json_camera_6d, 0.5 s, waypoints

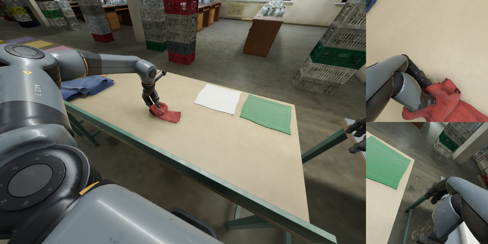R 529 54 374, 0 67 74, 69 -54 49, 70, tips 17 4 123, 27 90 125, 6 90 124, -16 90 121. L -155 -97 721, 35 80 48, 69 12 -71, 7, tips 16 -29 124, 24 -51 125, 6 -52 127, -13 -49 122. Base. Head 24 48. Camera 1314, 0 -67 -74
{"right": {"position": [0.529, 0.054, 0.374], "rotation": [-0.725, -0.511, 0.462, 0.689, -0.537, 0.487], "gripper": 0.070, "thumb": [0.017, 0.004, 0.123], "index": [0.027, 0.090, 0.125], "middle": [0.006, 0.090, 0.124], "ring": [-0.016, 0.090, 0.121]}, "left": {"position": [-0.155, -0.097, 0.721], "rotation": [0.627, -0.587, 0.513, 0.694, 0.122, -0.709], "gripper": 0.007, "thumb": [0.016, -0.029, 0.124], "index": [0.024, -0.051, 0.125], "middle": [0.006, -0.052, 0.127], "ring": [-0.013, -0.049, 0.122]}, "base": [0.000, 0.000, 0.000], "head": [0.420, 0.838]}

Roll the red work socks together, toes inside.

{"right": {"position": [0.528, 0.054, 0.374], "rotation": [-0.725, -0.511, 0.462, 0.689, -0.537, 0.487], "gripper": 0.070, "thumb": [0.017, 0.004, 0.123], "index": [0.027, 0.090, 0.124], "middle": [0.006, 0.090, 0.124], "ring": [-0.016, 0.091, 0.121]}, "left": {"position": [-0.150, -0.133, 0.741], "rotation": [0.741, -0.508, 0.439, 0.641, 0.341, -0.687], "gripper": 0.000, "thumb": [0.022, -0.071, 0.105], "index": [0.022, -0.027, 0.113], "middle": [0.006, -0.037, 0.118], "ring": [-0.013, -0.048, 0.121]}, "base": [0.000, 0.000, 0.000], "head": [0.422, 0.838]}
